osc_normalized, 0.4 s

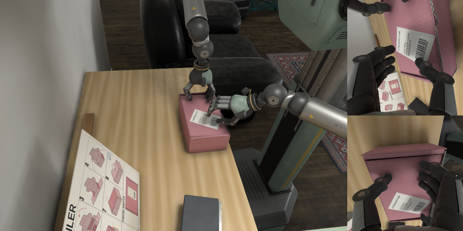R 378 -92 111, -4 0 -100, -100 6 4, 54, tips 0 -36 145, 23 36 146, 0 35 147, -23 35 147. L 355 54 140, 64 -38 -67, -56 35 -75, 40, tips 0 29 145, 23 -28 147, 0 -28 146, -23 -28 147. Base. Camera 682 701 852, -17 -68 -72, -98 21 3

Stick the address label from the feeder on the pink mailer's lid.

[0.000, 0.000, 0.000, 0.000, 0.000, 0.000, 0.01, 0.000, 0.000, 0.000, 0.000, 0.000, 0.000, 0.000, 0.000, 0.000, 0.000, 0.000, 0.000, -0.075, 0.041, -0.039, -0.001, 0.000, -0.014, 0.38, 0.000, 0.000, 0.000, 0.000, 0.000, 0.000, 0.000, 0.000, 0.000, 0.000, 0.000, 0.000, 0.000, 0.000, 0.000]
